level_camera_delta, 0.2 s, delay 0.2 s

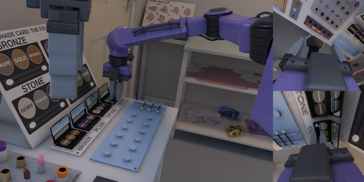R -37 388 907, 0 100 0, -96 0 28, 13. L -76 115 329, 0 100 0, -13 0 99, 94. Base. Camera 409, 4 37 93, 99 -10 0

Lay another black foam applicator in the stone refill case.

R511484496500500500507 L500500500 B500500500
